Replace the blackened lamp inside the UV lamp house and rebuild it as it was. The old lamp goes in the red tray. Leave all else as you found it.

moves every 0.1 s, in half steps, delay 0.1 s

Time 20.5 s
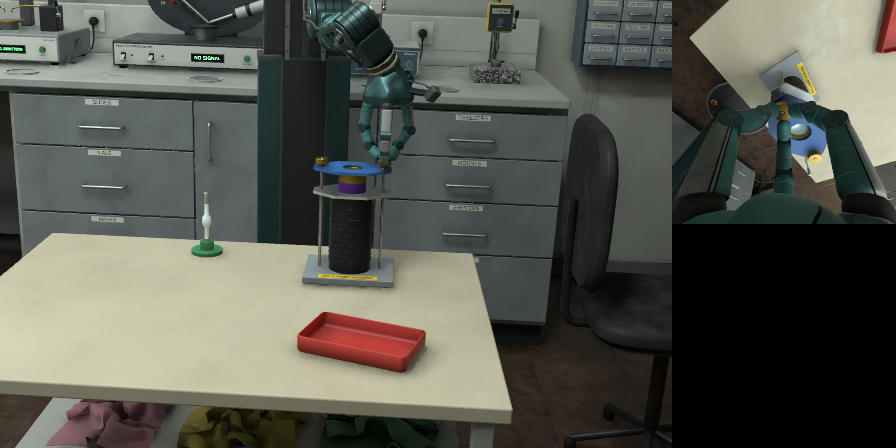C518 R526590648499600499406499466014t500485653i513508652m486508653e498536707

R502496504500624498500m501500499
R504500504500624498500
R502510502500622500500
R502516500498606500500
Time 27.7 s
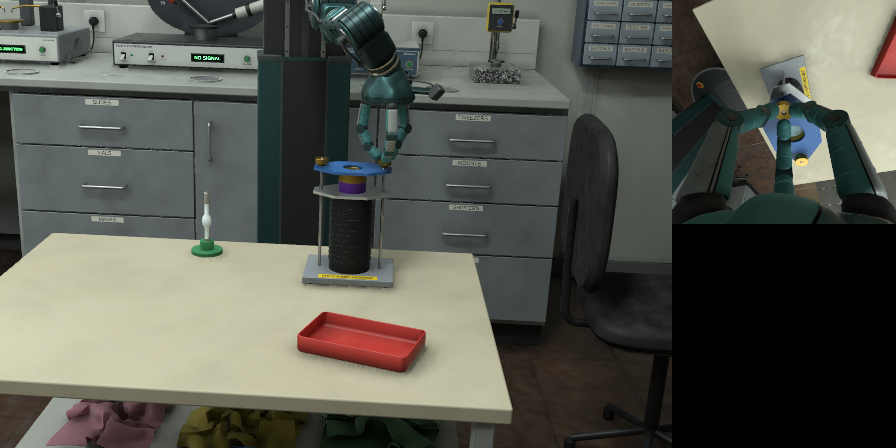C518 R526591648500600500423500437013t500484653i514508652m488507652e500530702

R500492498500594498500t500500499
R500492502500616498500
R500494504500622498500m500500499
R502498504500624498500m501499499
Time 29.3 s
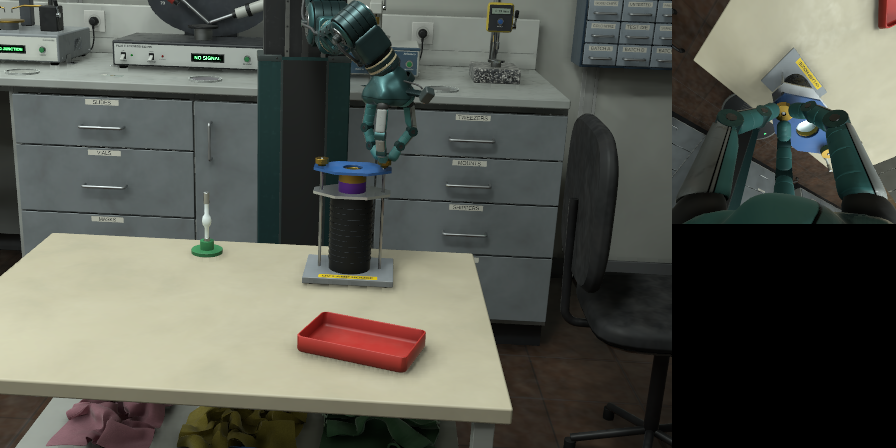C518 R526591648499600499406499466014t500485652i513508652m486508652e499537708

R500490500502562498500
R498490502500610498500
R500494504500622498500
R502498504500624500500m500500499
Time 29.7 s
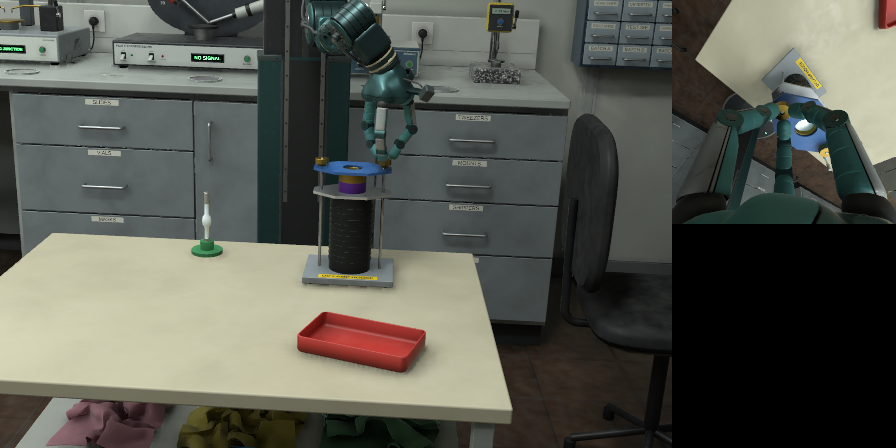C518 R526590648499600500401499487014t500484653i513508652m487508653e498540711

R502500502500622500500
R502510500500622500500
R502516500498606498500
R502514500498524498500
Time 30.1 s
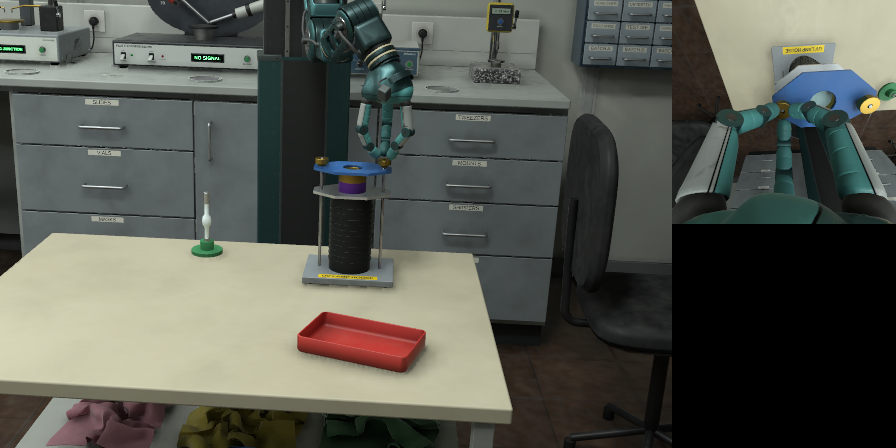C518 R525590648499600501428499569014t500484653i513507652m487507652e499548722

R502514502500434500500
R498514500502386502500m498501502
R498514498502376502500m497502503
R498512498502374500500
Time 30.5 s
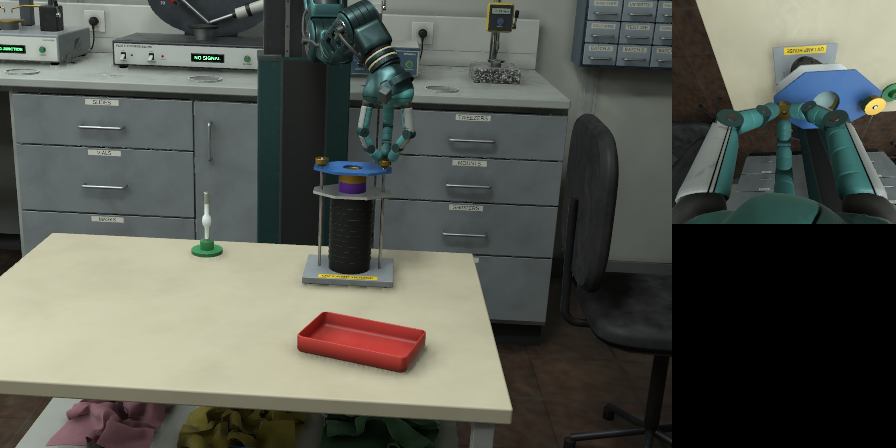C518 R526590649500600499414500552012t500484653i513508652m489506651e498547721

R498512498502372500500m496502503
R498510498502372498500m496503504
R500508498502388498500m495503504
R500500498502472498500
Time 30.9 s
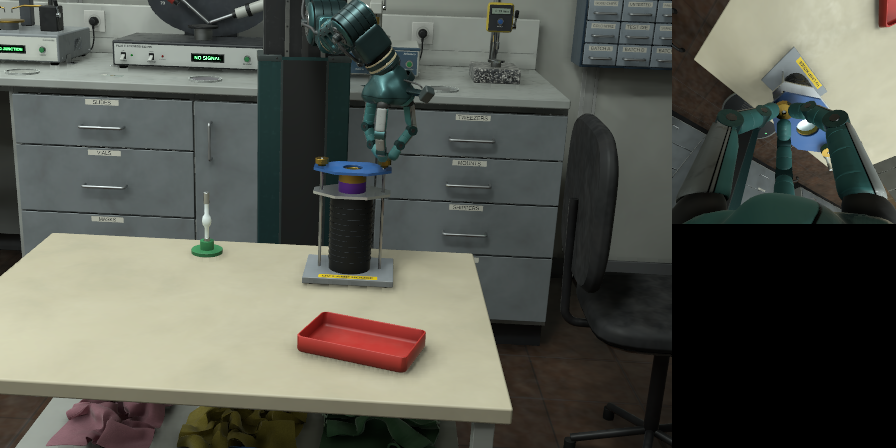C518 R526590649499600499406499466012t500484653i513508652m489506651e499536707

R500494498502564498500m494504504
R498494500502612498500
R500496504500622498500m495503502
R502496506498622498500m501499499
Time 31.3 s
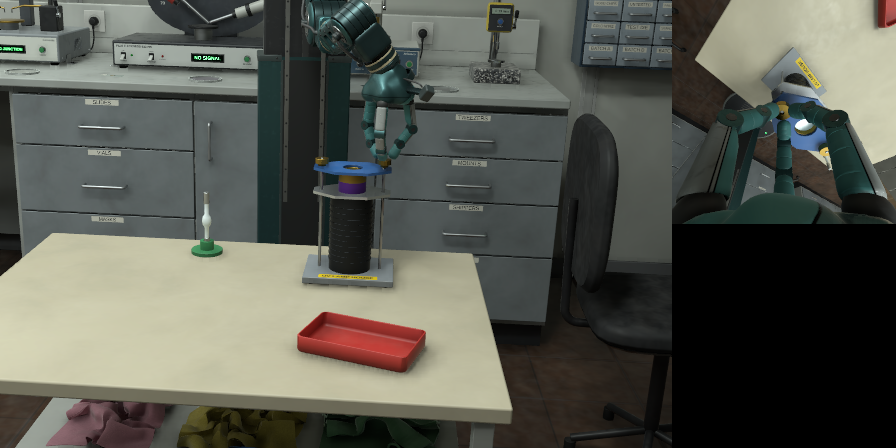C518 R526590648499600500401499487016t500484653i513507652m484509654e498539710

R502500504498622498500m503498498
R502510502500624498500
R502516498500606500500
R504514498500524500500
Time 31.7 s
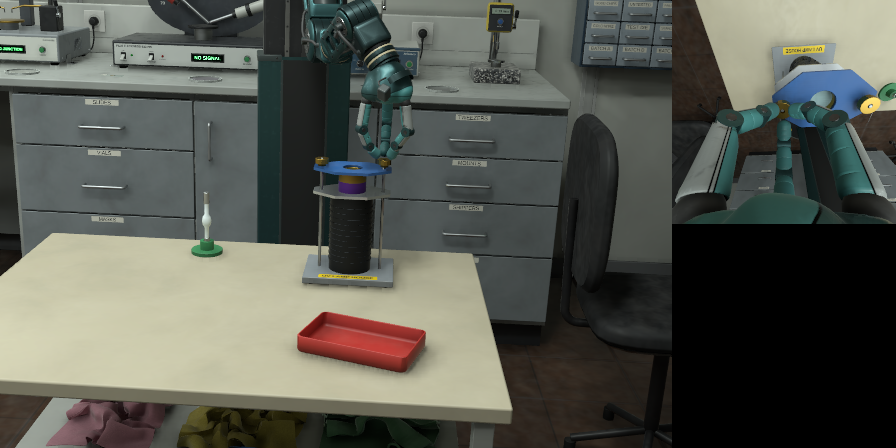C518 R525590649500600500428500569015t500484653i513507652m486508653e498549723

R502510500500434500500
R500512500500386500500
R500510500502374500500
R500510500502372500500
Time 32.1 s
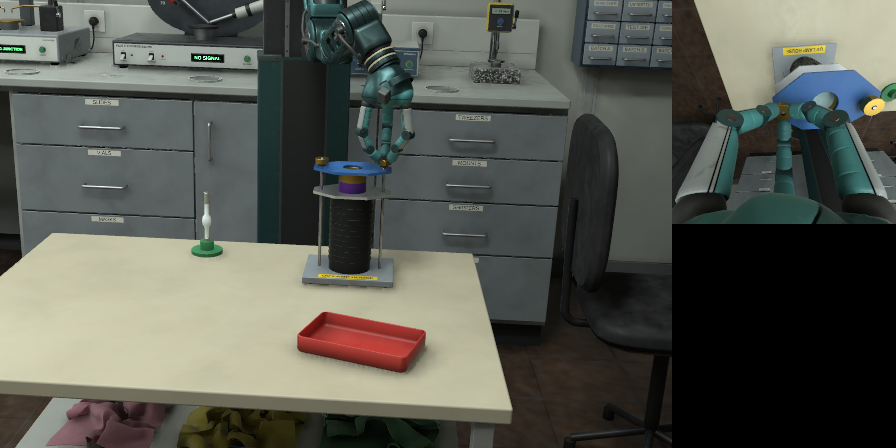C518 R526591648499600499415500552014t500484653i513508652m486508653e498547721

R500510500502372500500i500500501m501499500
R500508500502374498500
R500506500504382498500t500501500
R502506502504422498500t500501499
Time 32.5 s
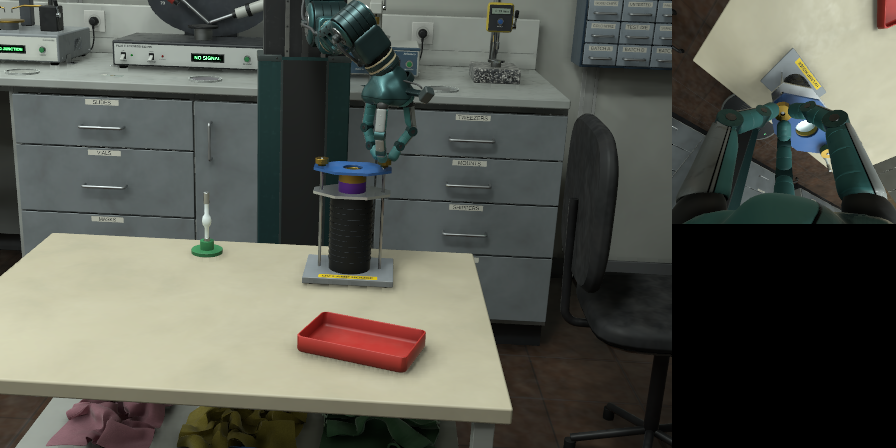C518 R526591648499600498406498466014t500484653i513507652m486508653e498537708

R502506502504468498500i501501500m501499499
Rt500502499i502501501
hold
R502504502502506500500
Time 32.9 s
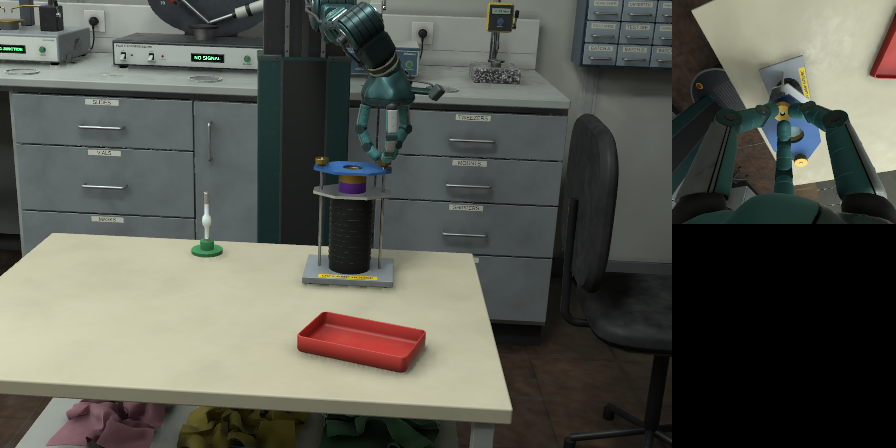C518 R526591648500600499422499437014t500484652i513507652m486508652e500530702

R500496502502548500500
R500490502500592500500
R500490502500616498500t500501500
R500494504500622498500i499500499
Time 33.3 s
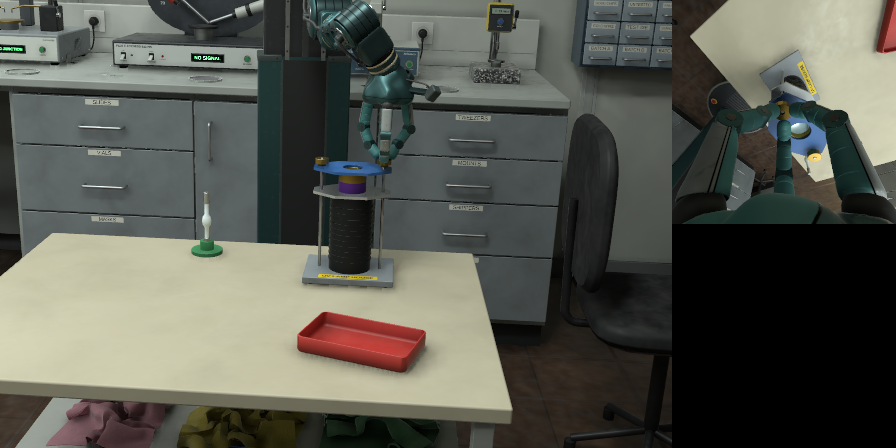C518 R526590648498600499406498466014t500486652i514508653m487507652e499536707

R500498504500624498500t500499500
R502502502500624498500m500500501
R504510500500622500500
R504516500498606500500
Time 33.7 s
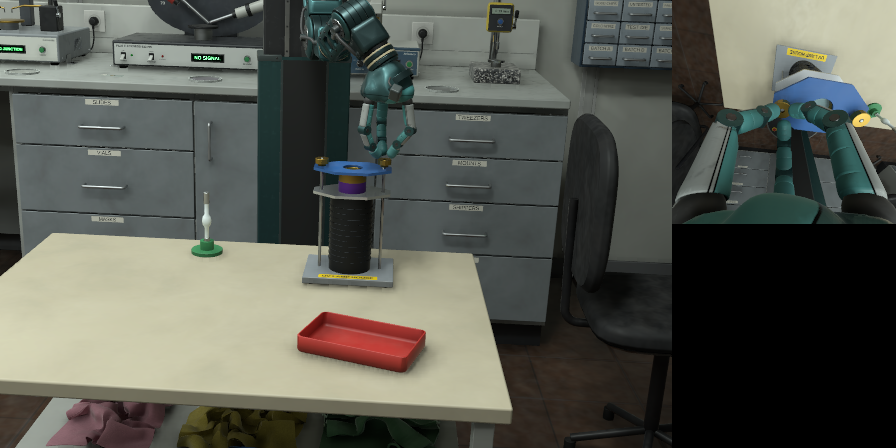C518 R525589648500600501414499552013t500485652i513508652m487507652e498547720

R502514500498524500500t500500501
R500512502500434500500
R498512500502386500500m499501500
R498512498502374500500
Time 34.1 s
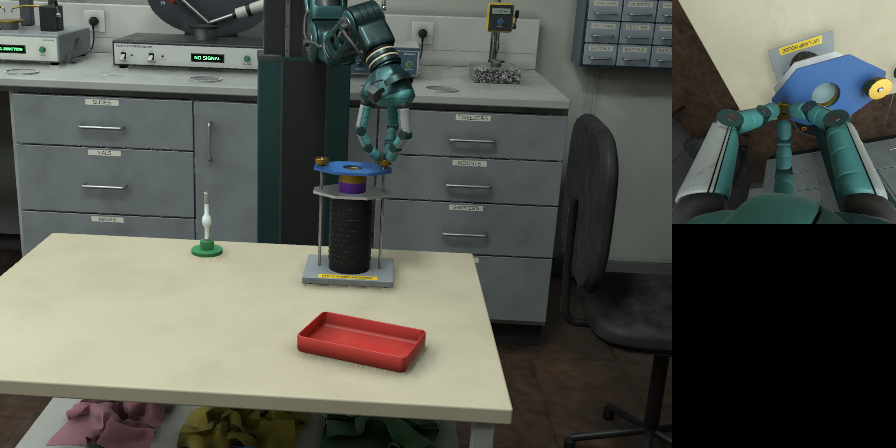C518 R526590649500600499428500569013t500485653i513508652m488507652e499549723

R500512498502374500500i500500501
R500510498502374500500
R500508500502372500500
R500504500502388498500m499501501
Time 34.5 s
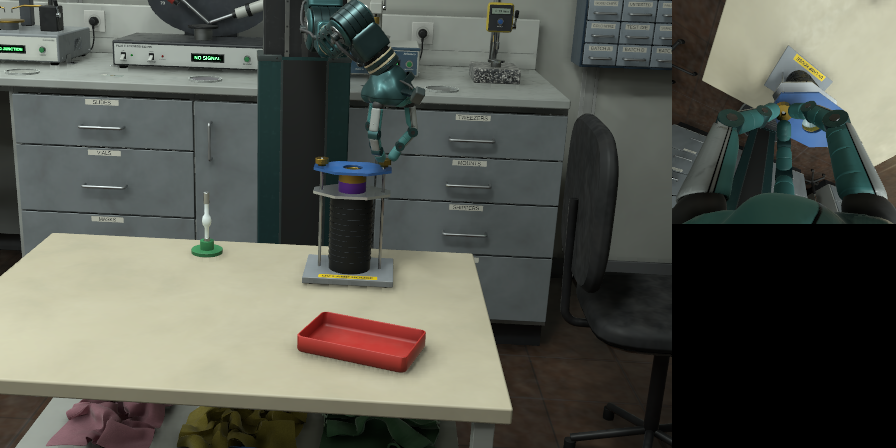C518 R526591648499600499401499488013t500485653i513507652m487508652e498540711

R500498500504472498500
R500490500502562498500t500500499
R498490504502612498500m500500501
R500494506500622498500
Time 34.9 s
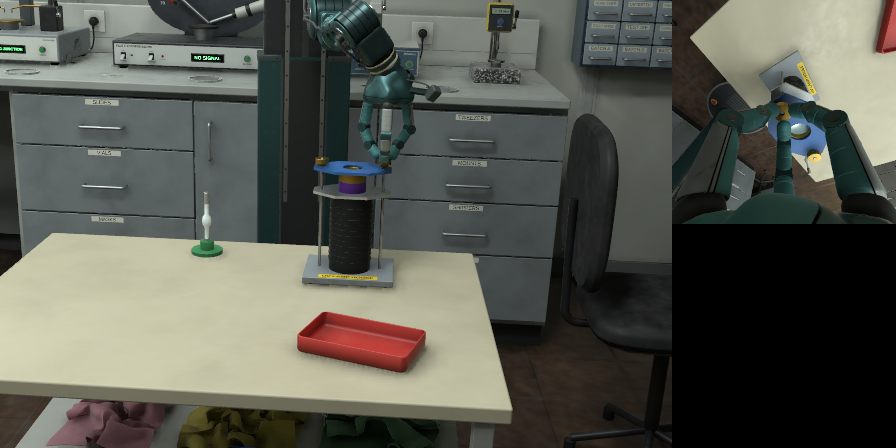C518 R526590648499600499406499466014t500485653i513508653m486508653e499536707

R500498504500624498500t500500501m501499500
R502500502500622498500t500500501
R504510500500624500500
R504516500500606500500
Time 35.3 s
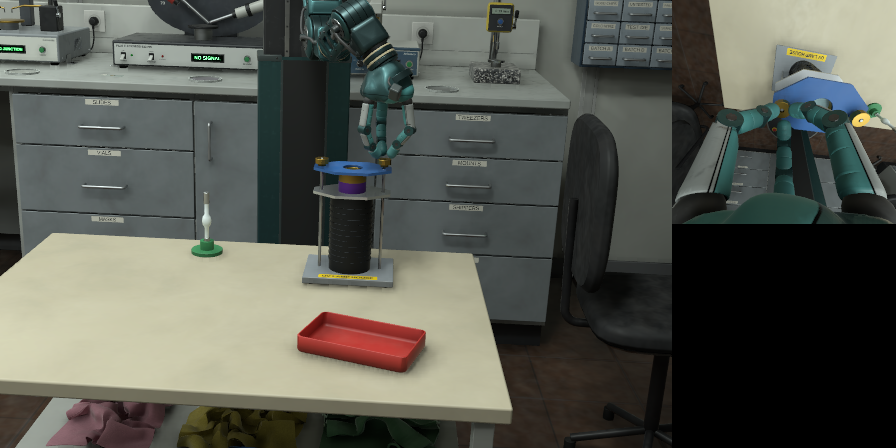C518 R525589648500600500414500552014t500485653i513508653m486508653e498547720

R502514500498524500500
R500512500500434500500
R498512500502386502500i500500499
R498512498502374500500
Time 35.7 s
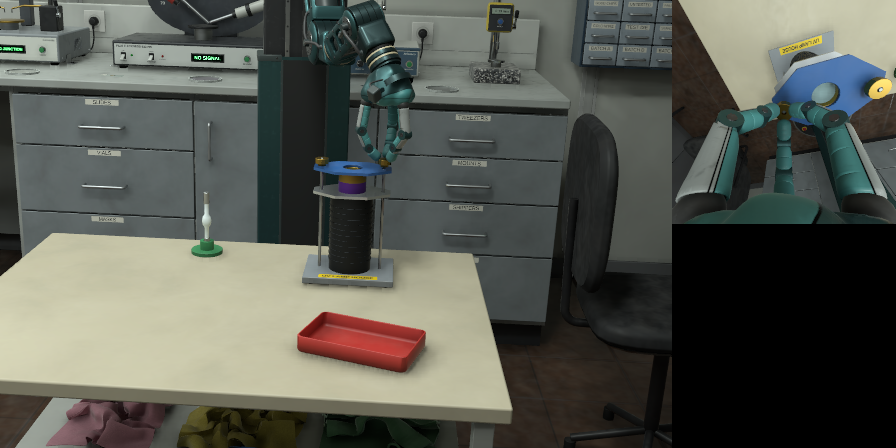C518 R526590649500600500428500569013t500485653i514508653m488507652e499549723

R498512498502374500500
R498512498502372498500t500499500m499501501
R498510498502372498500i499499500
R500504498502390498500
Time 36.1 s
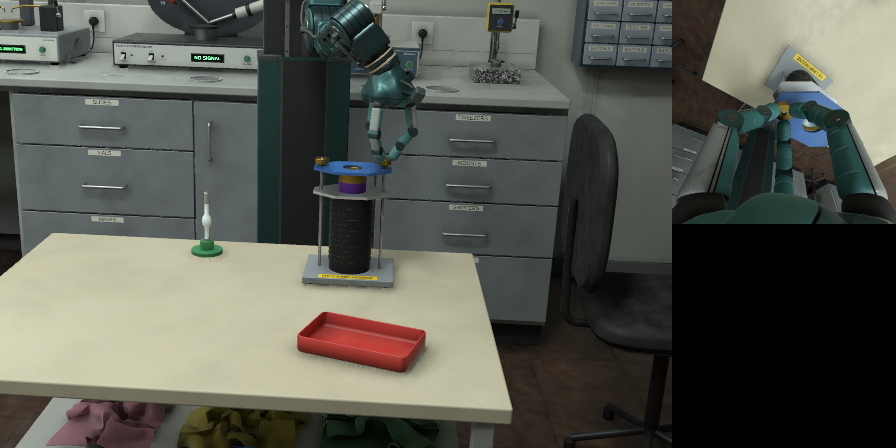C518 R526590649499600499401499488014t500485653i514508652m487507652e498540711

R500498498502472498500
R500490498502562498500m498501502
R500490502500610498500
R500494506500622498500m500500499
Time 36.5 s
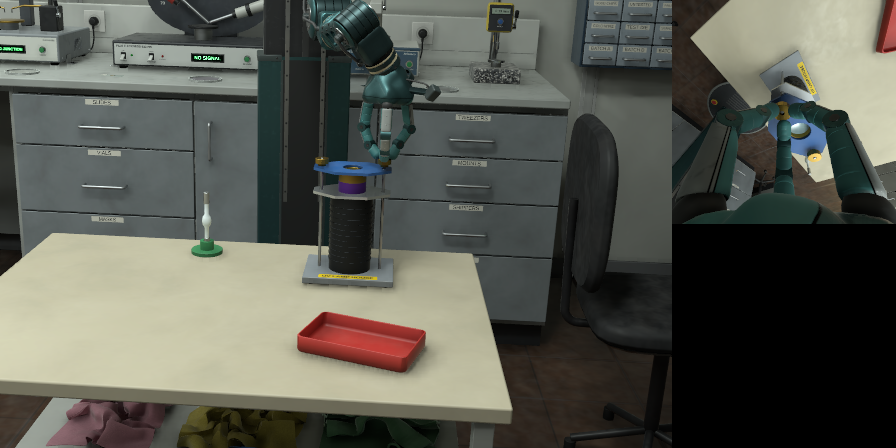C518 R526590648499600500406499466014t500484653i513507652m486508653e498536707

R500498506500624498500m501499499
R502500502500624500500
R504510500500622500500
R504516498498606500500
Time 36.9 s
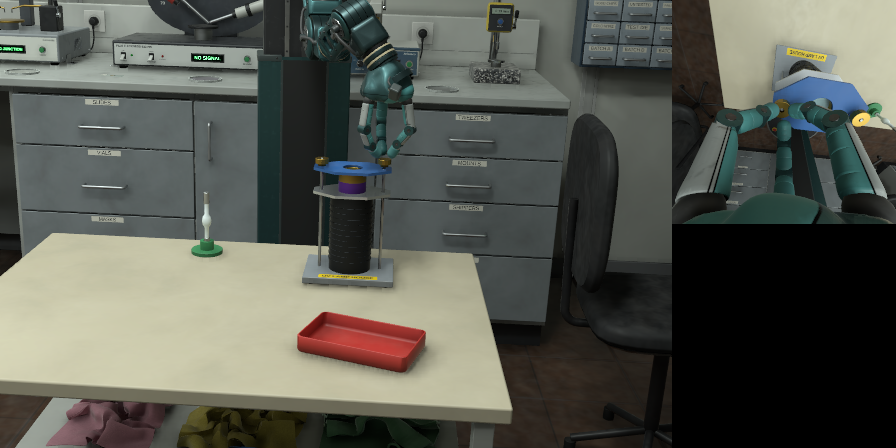C518 R525589649499600500415499552014t500484653i513507652m487508652e498547720

R502514500498524500500
R500512502500434500500
R498512500502386500500
R500510498502374500500t500501500i501500501
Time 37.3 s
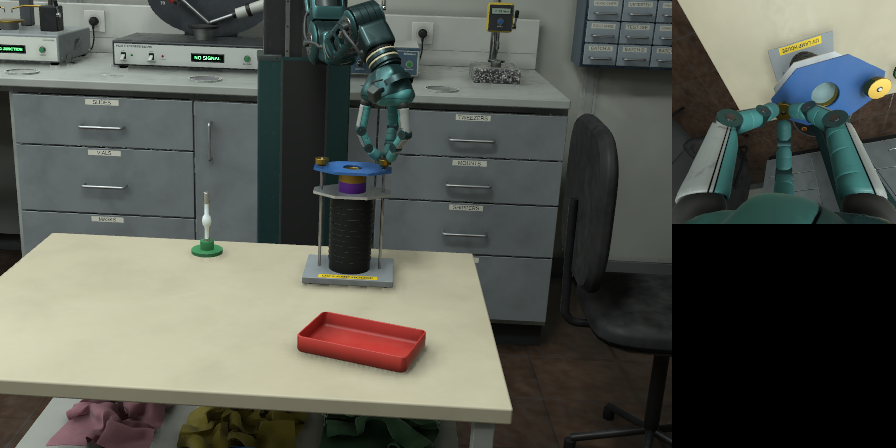C518 R526590649499600499428500569014t500484653i513507652m487508652e499549723

R502510498502372500500
R502510498502372500500
R502508500504372498500i502501502
R502506500504382498500
